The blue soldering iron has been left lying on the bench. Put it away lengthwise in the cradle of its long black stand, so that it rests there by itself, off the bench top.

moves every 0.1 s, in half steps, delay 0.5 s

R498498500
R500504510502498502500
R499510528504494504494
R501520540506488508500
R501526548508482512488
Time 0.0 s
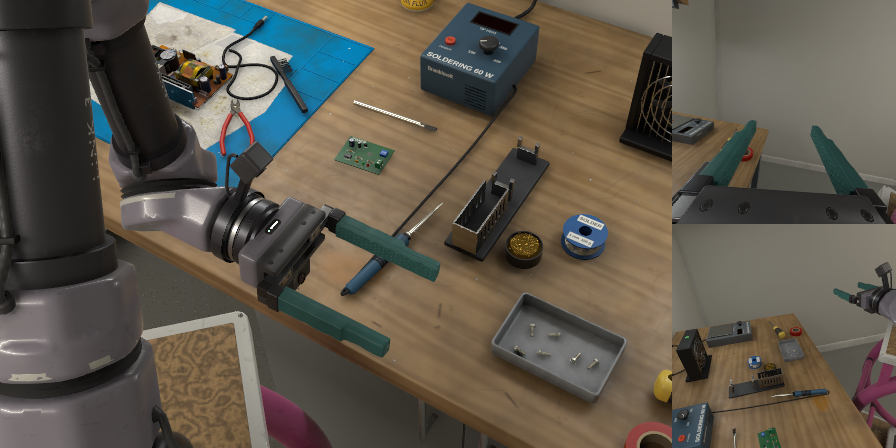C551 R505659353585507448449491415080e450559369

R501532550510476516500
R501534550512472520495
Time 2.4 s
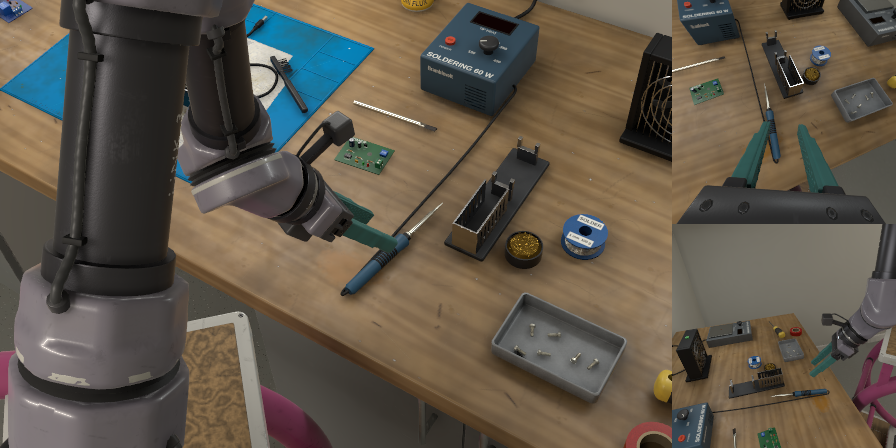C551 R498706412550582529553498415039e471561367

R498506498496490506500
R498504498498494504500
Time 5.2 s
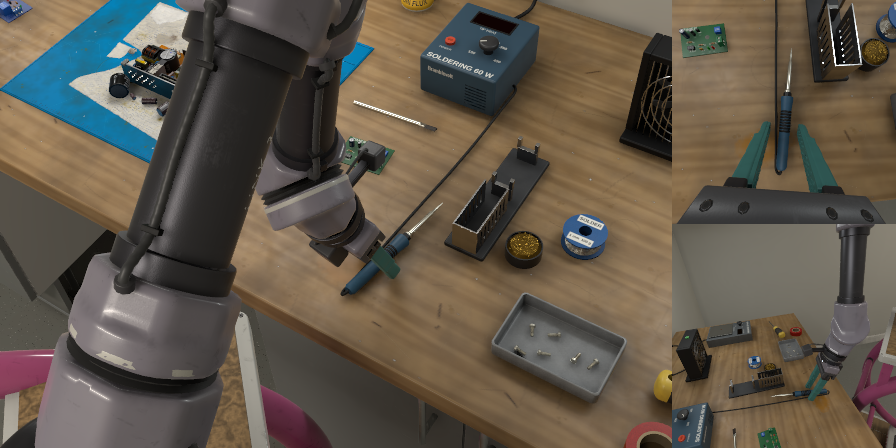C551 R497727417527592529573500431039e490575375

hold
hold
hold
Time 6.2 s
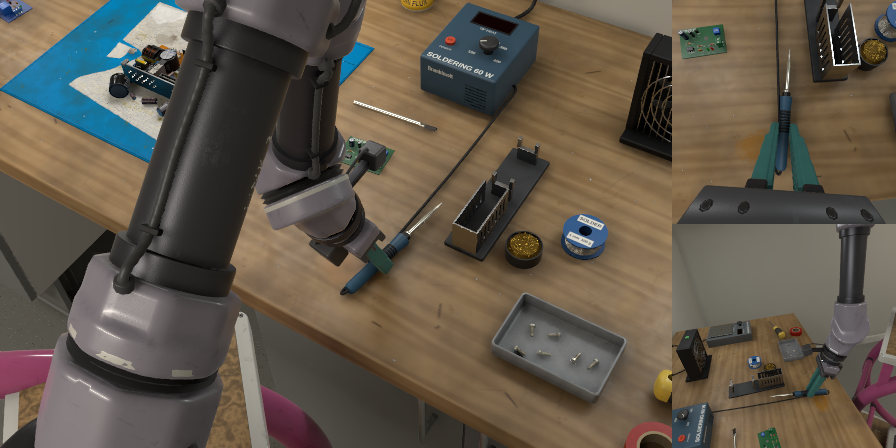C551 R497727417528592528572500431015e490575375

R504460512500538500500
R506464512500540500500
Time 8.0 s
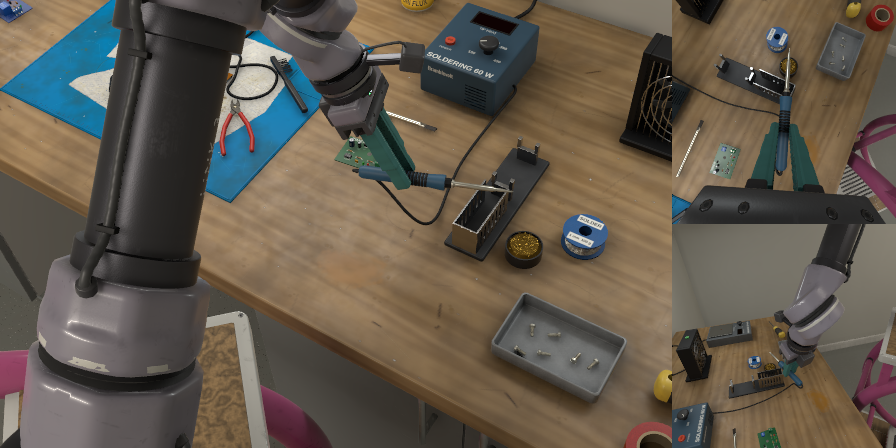C551 R508702429538592488470500405015e478568374

R530502515500538500500
R532504515500540500500
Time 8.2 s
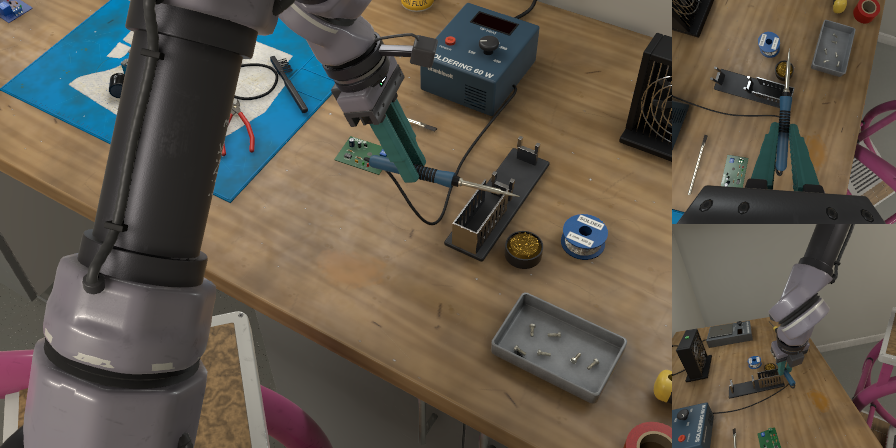C551 R511701430536592483457500410015e480571376

R532506515500540500500
R530506515502538500500
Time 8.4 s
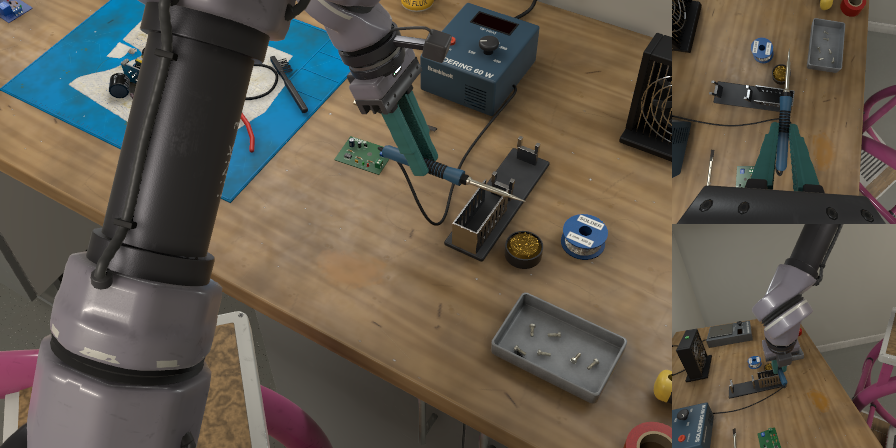C551 R514701432533592478444500417015e482574378

R530506513502538500500
R530508513500538498500
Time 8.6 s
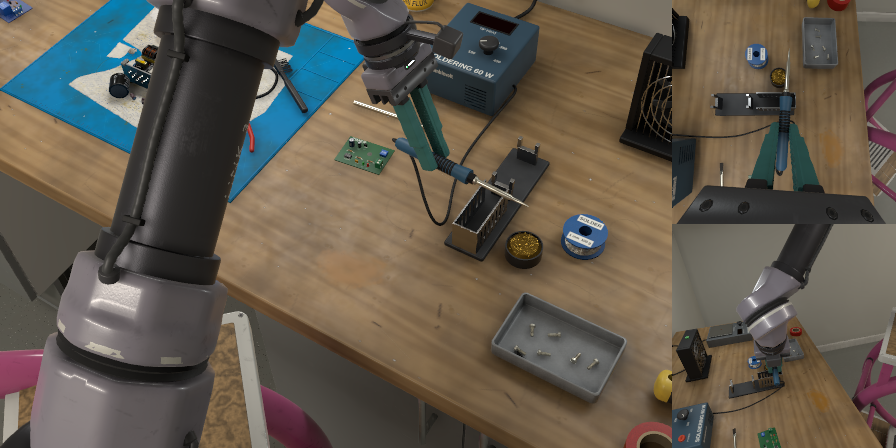C551 R517701434530592473433500425015e484577380

R528508513500538500500
R528508513500538500500
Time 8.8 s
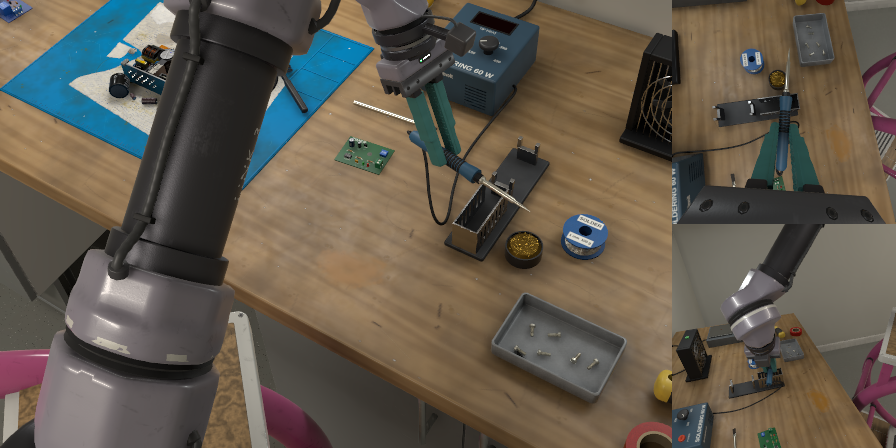C551 R521702435525592469423500436015e486581383

R528508511500540500500
R526510511500540500500
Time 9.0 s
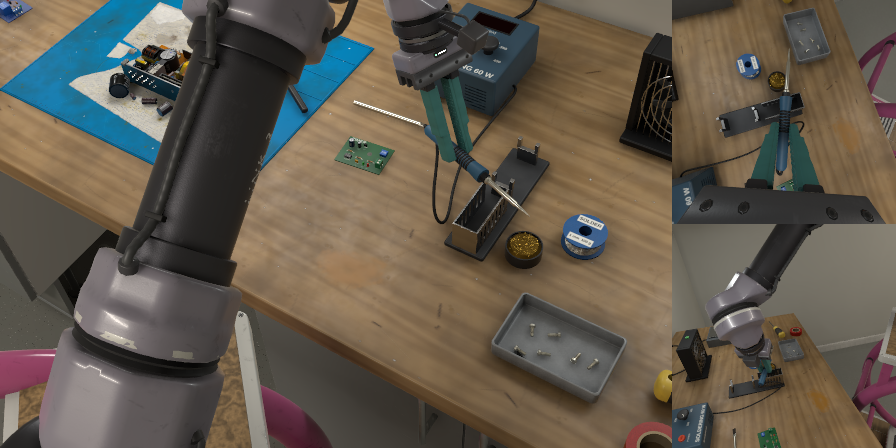C551 R524703437521592466415500448015e489585385

R524510513500538500500
R524510511500538498500
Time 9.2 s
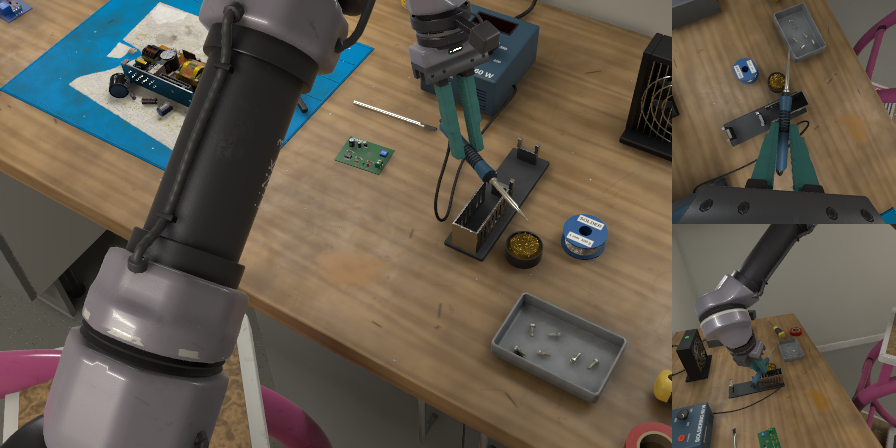C551 R527704439516592464408500460015e491589387

R520508510500538498500
R518508508502538500500
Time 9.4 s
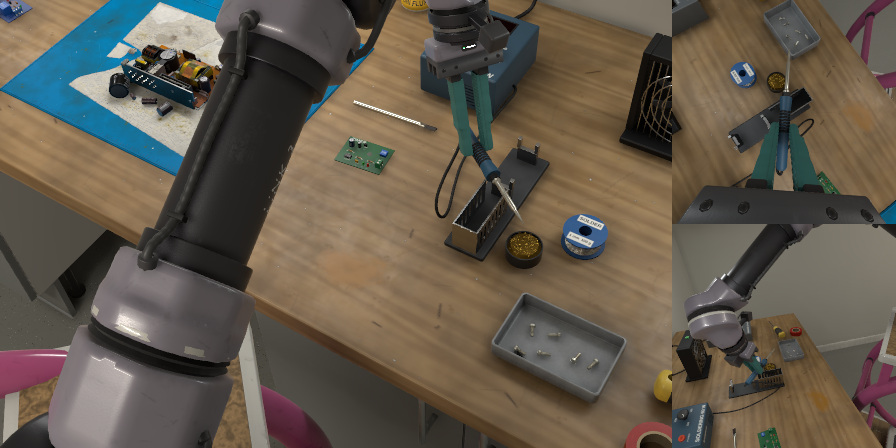C551 R529704440512592462405500470015e494594388

R518508508502538500500
R518508506500540500500
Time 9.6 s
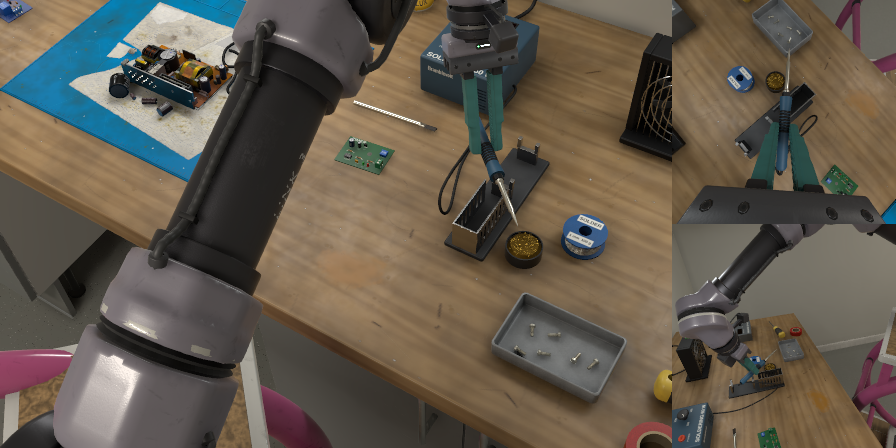C551 R533706442505592460401500488015e496599390

R514506508500540500500
R514508508500538500500
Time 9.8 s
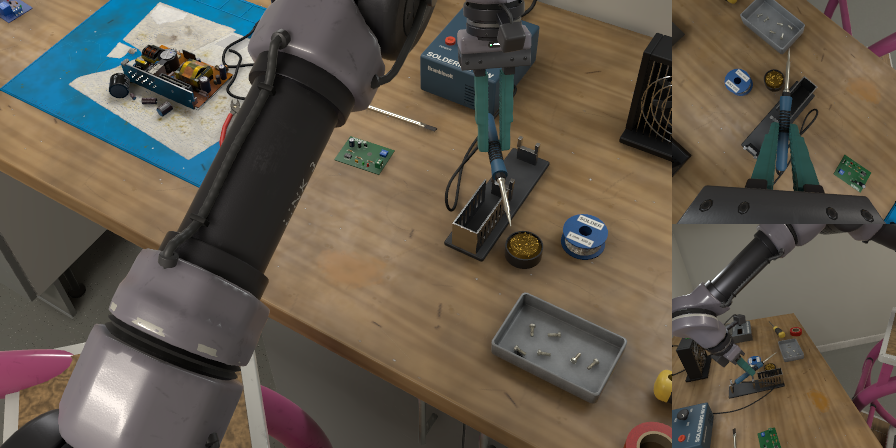C551 R536707443499592460400500502015e498604391

R512506508500532500500
R508506506500526500500
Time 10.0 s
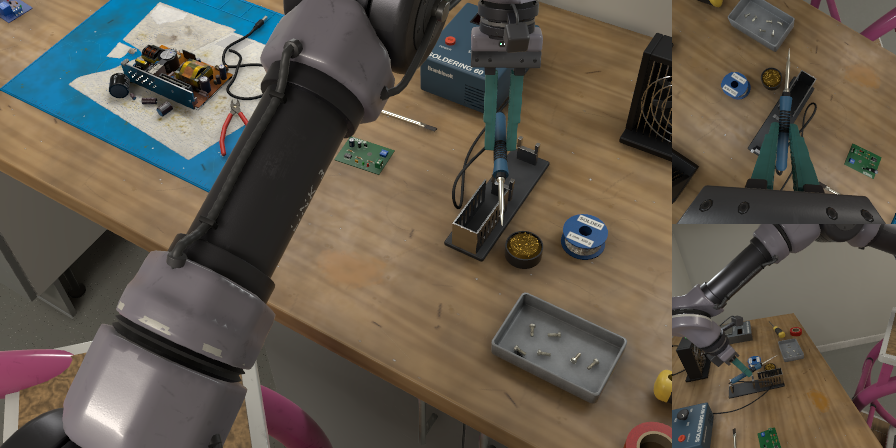C551 R538709444494592461401500516015e501608392

R504504504502520500500
R502504500502512500500
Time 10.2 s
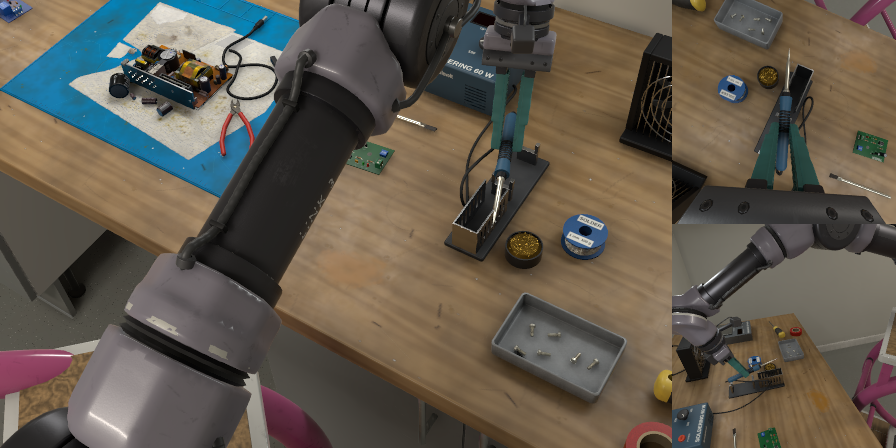C551 R540710445488592462405500530015e503612392

R502500498500506500500
hold
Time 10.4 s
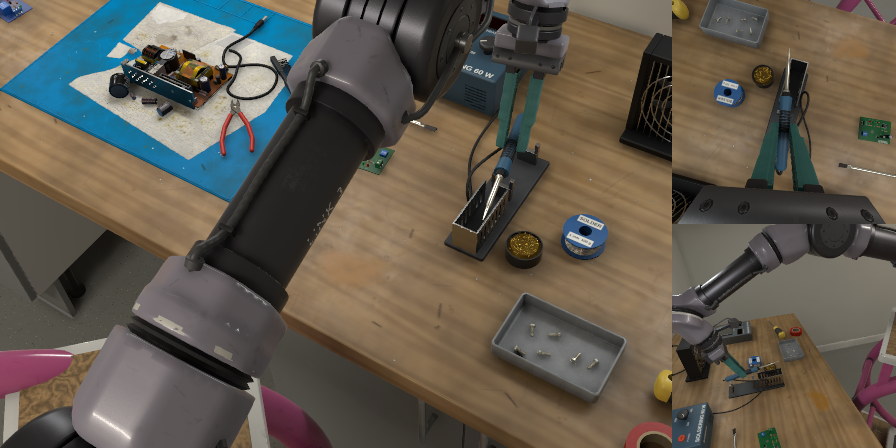C551 R541711446483592464410500543015e505616392

hold
hold
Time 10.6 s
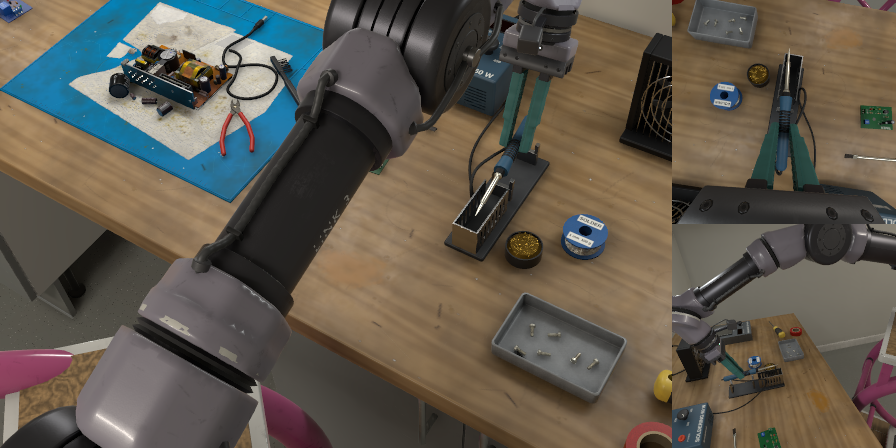C551 R542711447480592465413500550015e507619392

hold
hold
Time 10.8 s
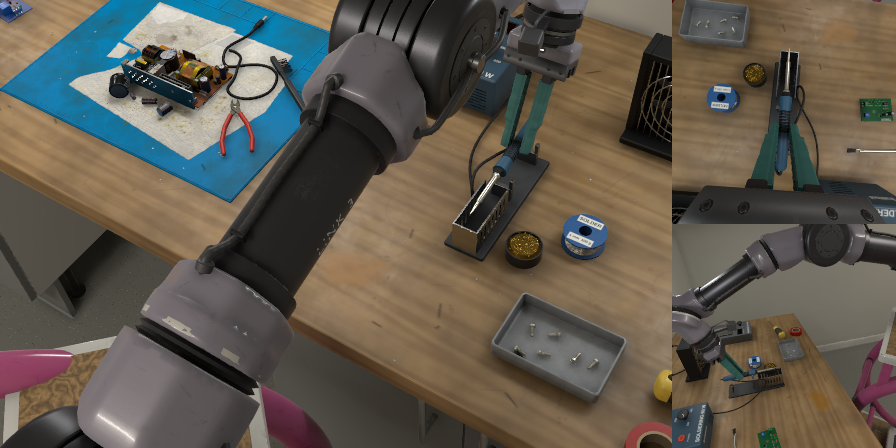C551 R543712448478592467417500556015e508620392

hold
R496496498
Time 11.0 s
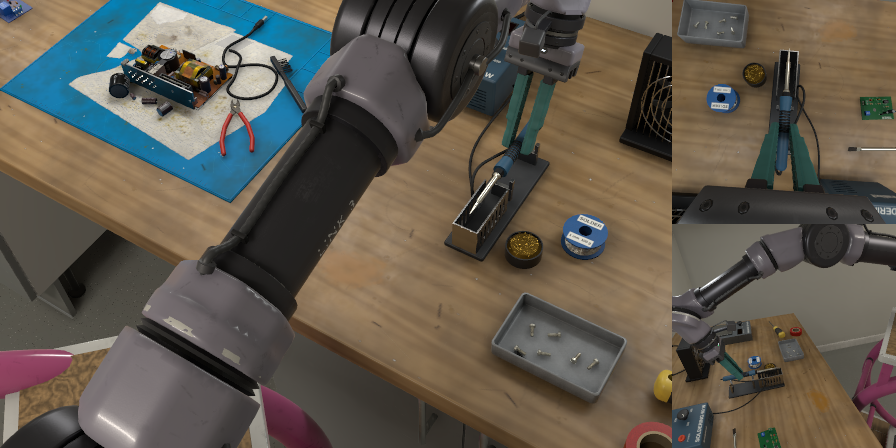C551 R543712448477592467418500557015e508620392

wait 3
R500506500
R500514500498500500500
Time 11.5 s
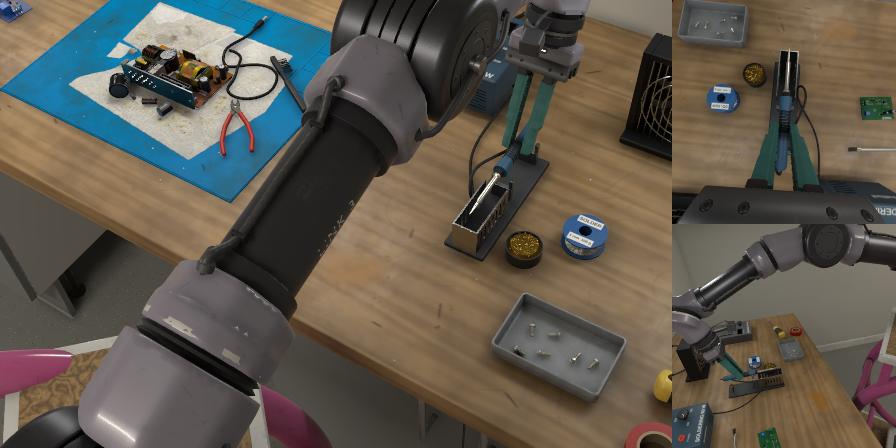C551 R543713448477592467418500557015e508620392

R500522498
R500524498
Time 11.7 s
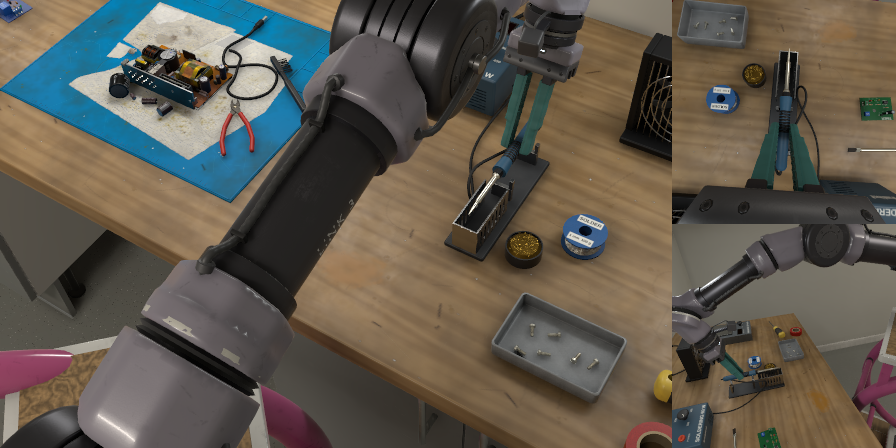C551 R543712447477592467418500557015e508620392

R500522498
R498516498
R498508500
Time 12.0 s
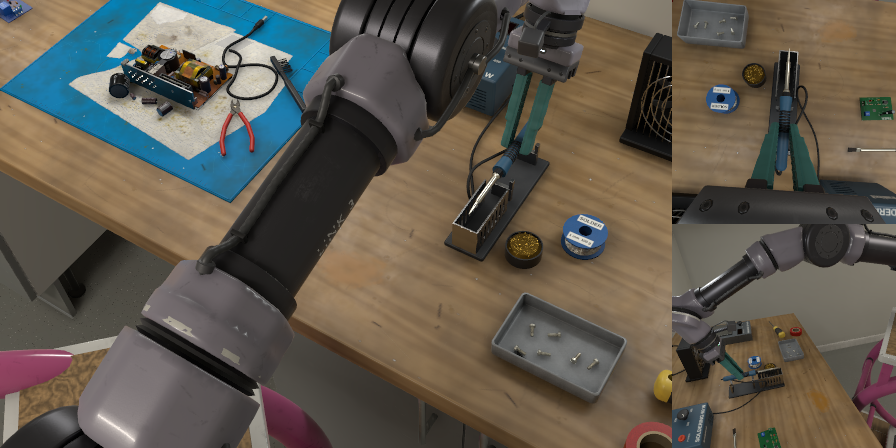C551 R543712448477592467418500557015e508621392

R498504500
R498504498
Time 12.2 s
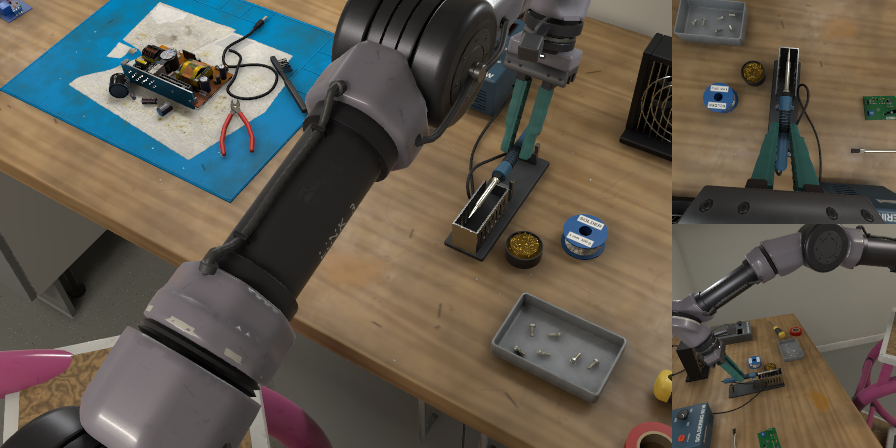C551 R543716448477591466418500557015e508623393

hold
hold
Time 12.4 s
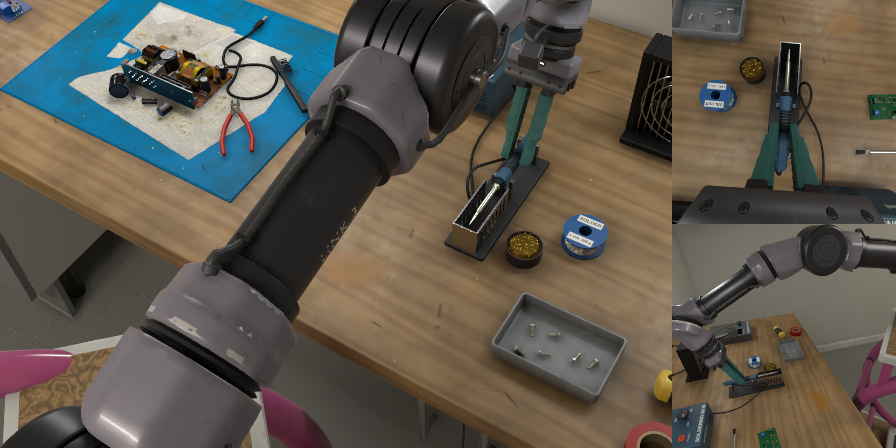C551 R543718448477591466418500557015e508625393

R498498498
hold
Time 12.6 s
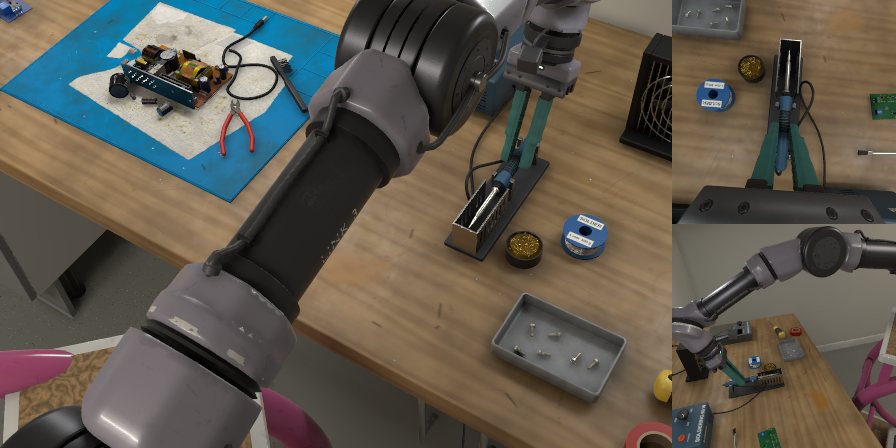C551 R543719448477591466418500557015e508626393

hold
hold
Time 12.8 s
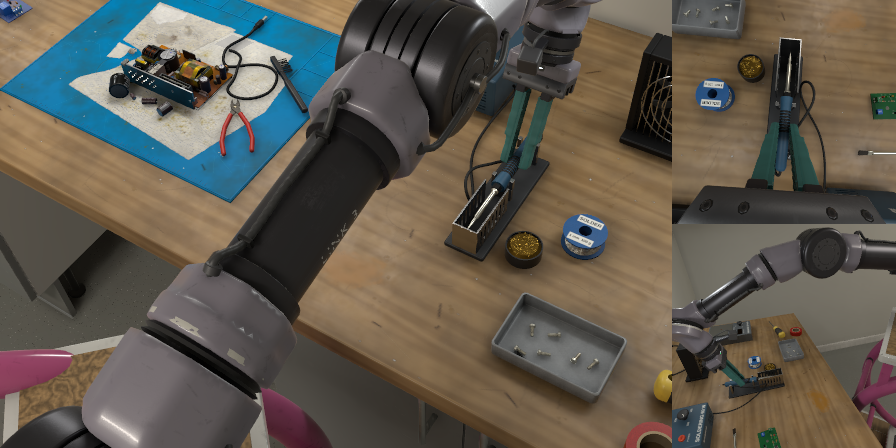C551 R543720448477591466418500557015e508626393

hold
hold
hold
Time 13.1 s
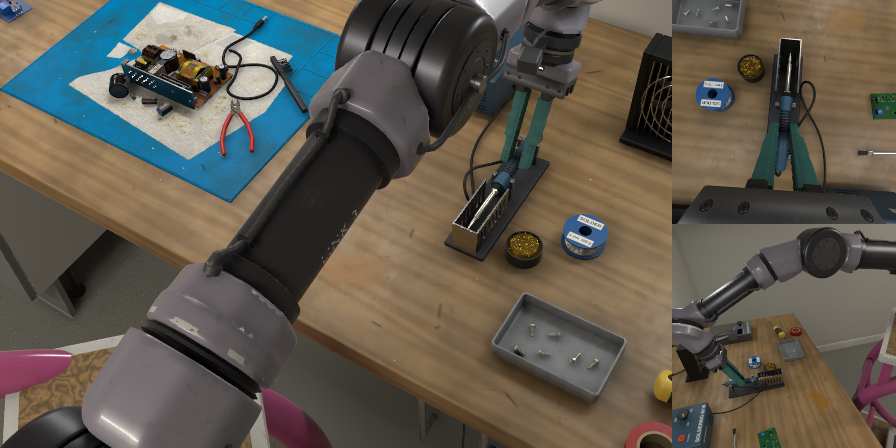C551 R543720448477591466418500557014e508626393

hold
R498498498500500500526
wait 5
R498494498
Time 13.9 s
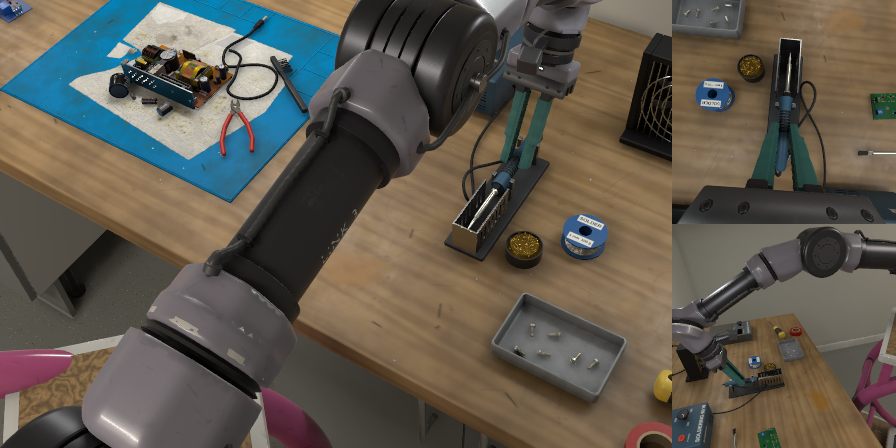C551 R543720448477591466418500557014e508626393

R498486498
R498472496500500500513
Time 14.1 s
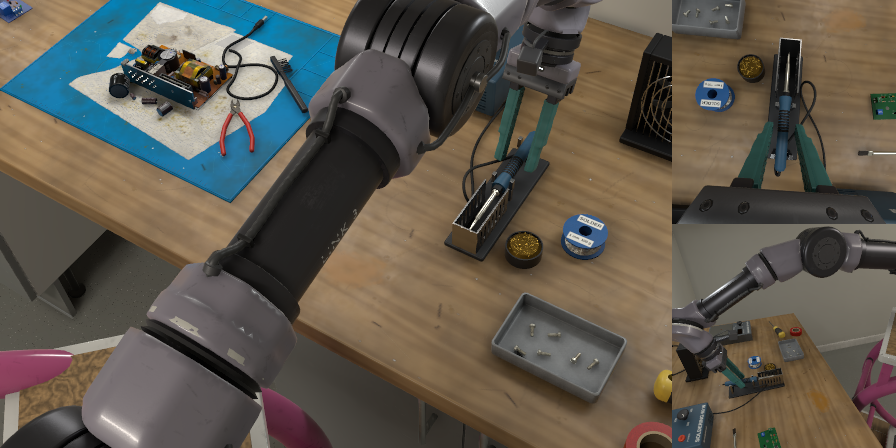C551 R543720448477591466418500557031e508626393

R494452492
R488434484500500500526
R481418474
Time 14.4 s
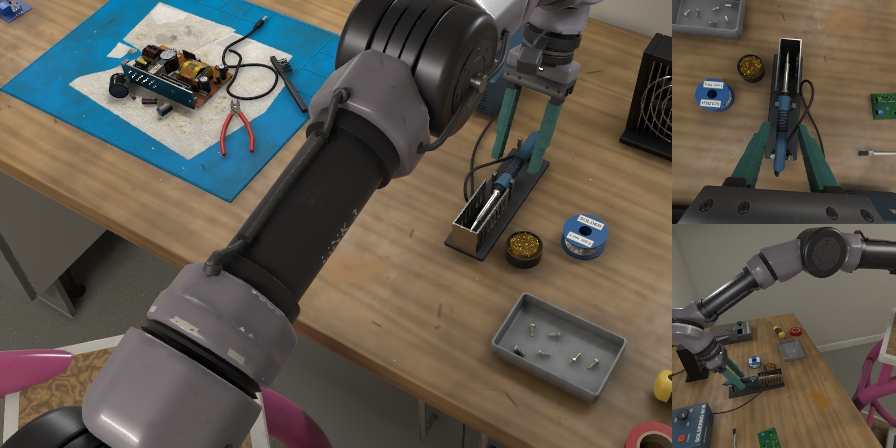C551 R543720448477591466418500557040e508626393

R477414467500500500514
R477424467
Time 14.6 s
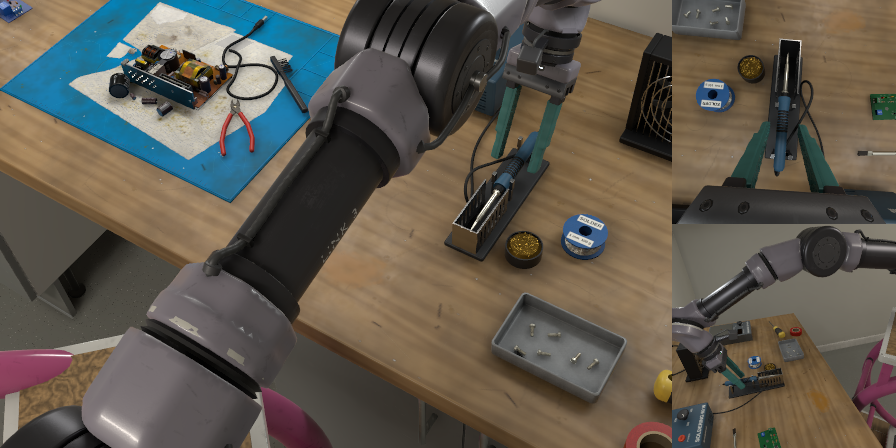C551 R543719448477591466418500557040e508625393

R483444472
R488470484
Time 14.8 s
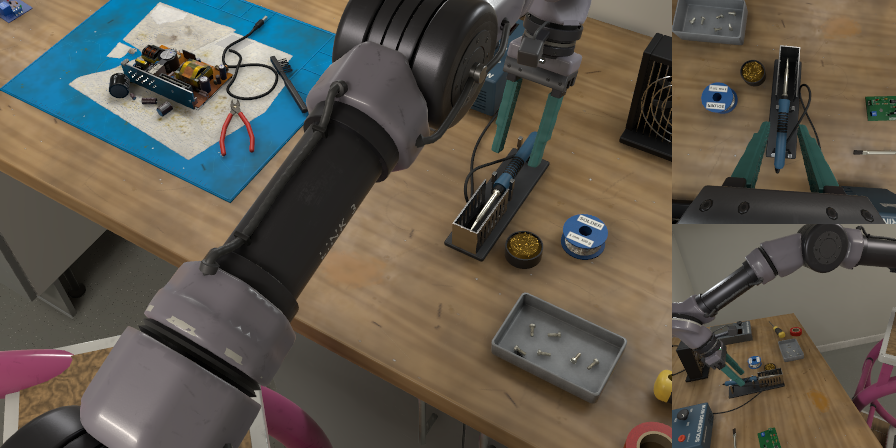C551 R543715447477591466418500557040e508622392

R494488494
hold
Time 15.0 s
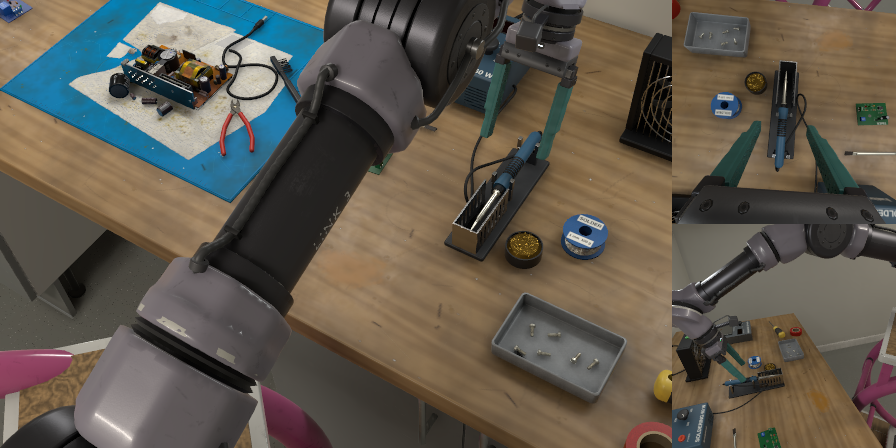C551 R541707445477591466418500557066e507612390

hold
hold
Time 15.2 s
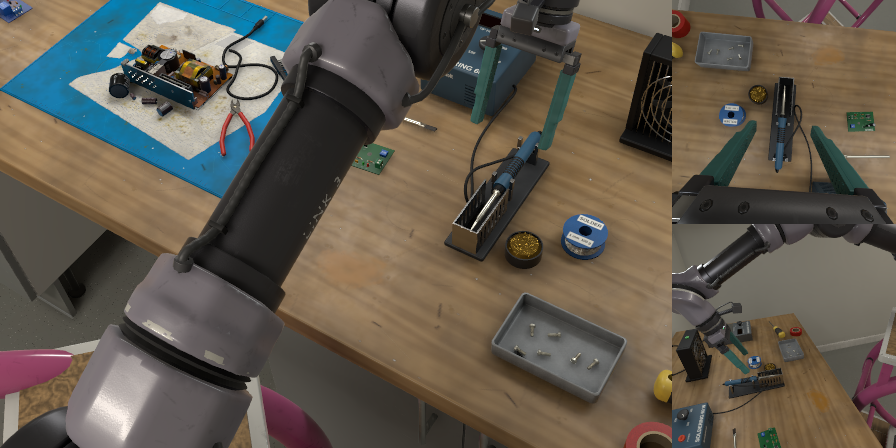C551 R539699441477591467418500557080e505603387

hold
hold
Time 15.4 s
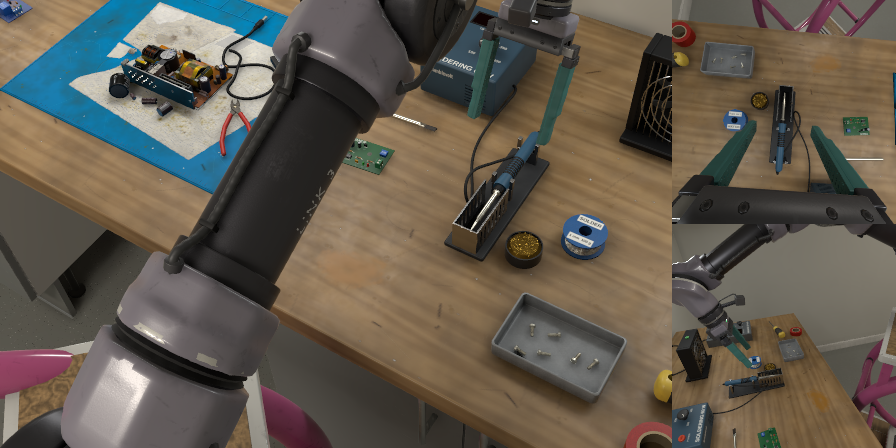C551 R538695439477591467418500557080e504599385

hold
hold
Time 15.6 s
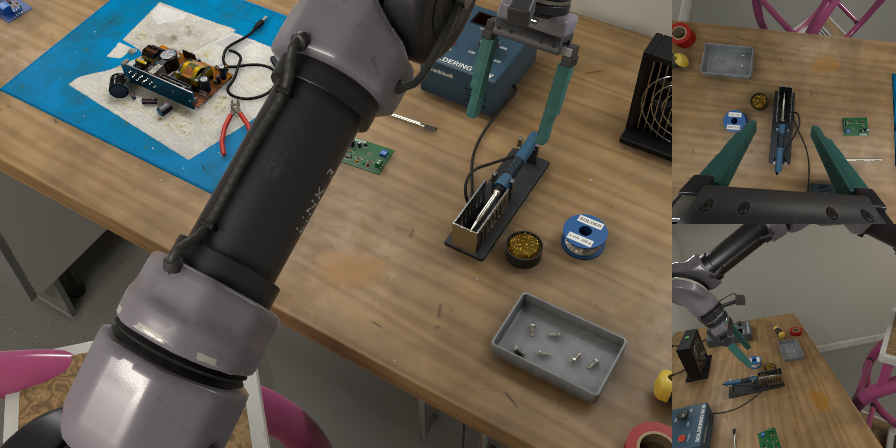C551 R538695439477591466418500557080e504599385

hold
hold
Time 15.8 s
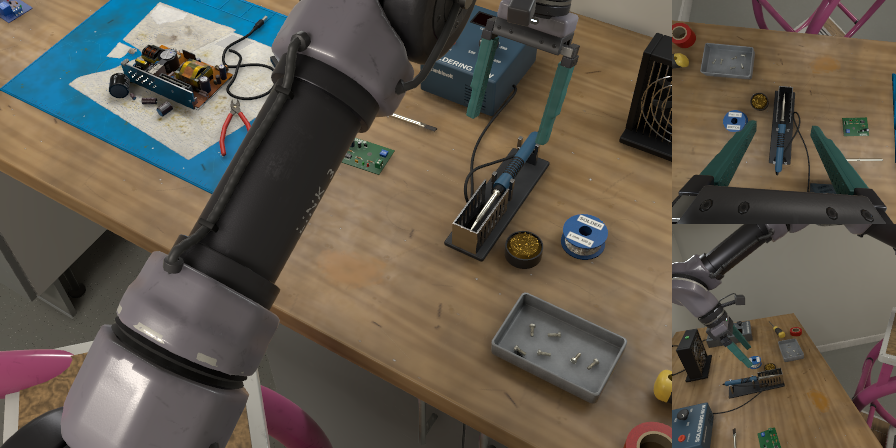C551 R538695439477591466418500557080e504599385

hold
hold
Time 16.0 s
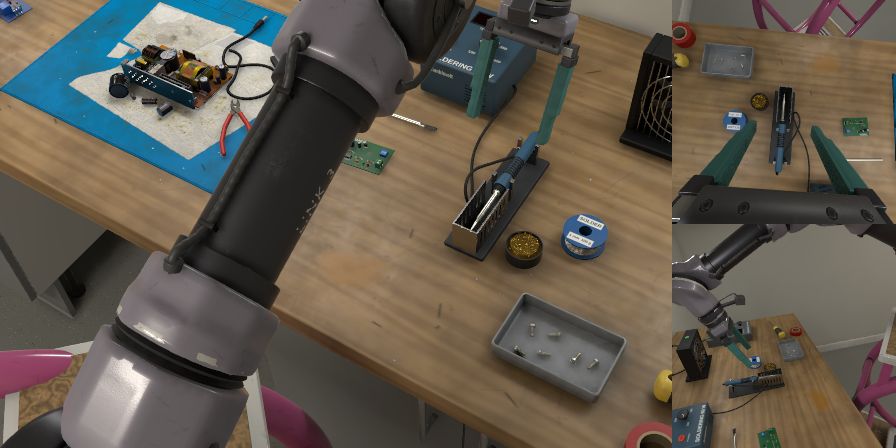C551 R538695439477591466418500557080e504599385

hold
hold
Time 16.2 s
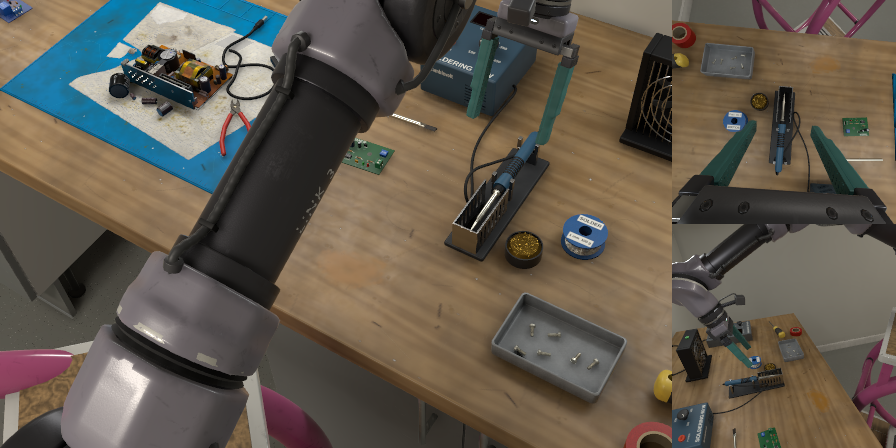C551 R538695439477591466418500557080e504599385

done
